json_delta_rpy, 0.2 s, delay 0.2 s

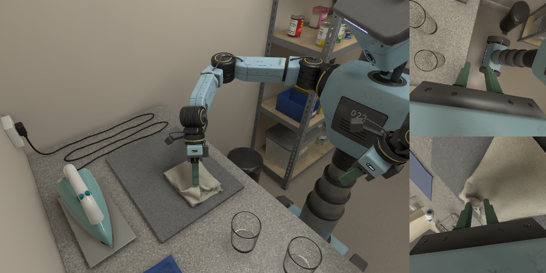R 547 -243 53, 30 44 -84, -48 -70 -54, 27. L 313 97 217, 1 -34 -94, -100 -4 0, 33. Camera 860 214 706, -47 -61 -64, -79 61 0

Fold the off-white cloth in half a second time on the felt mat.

{"right": {"position": {"x": 4.8, "y": 6.8, "z": -0.4}, "rotation": {"roll": 0.1, "pitch": -0.4, "yaw": 0.0}}}
